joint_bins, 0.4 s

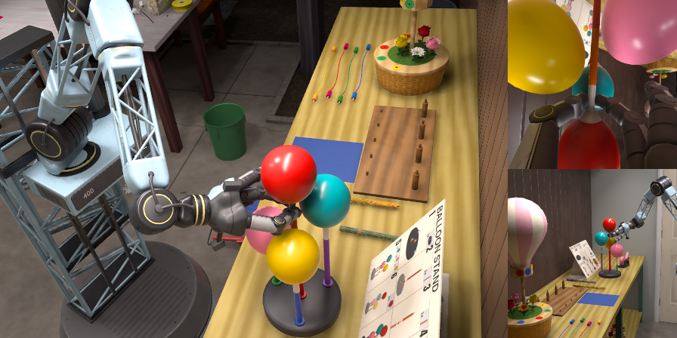R joints -18 33 -44 111 -80 -81 -43, 788 41 1146, 55 75 -36, -81 58 -2, 6, tips 0 -18 175, 30 98 175, 0 12 177, -30 98 175. Torso joints 486. Base. Camera 1225 -536 1890, -50 56 -66, 81 58 -12

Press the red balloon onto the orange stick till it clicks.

129 131 130 128 130 127 125 0 128 128 128 128 128 128 128 128 128 128 128 128 128 128 128 128
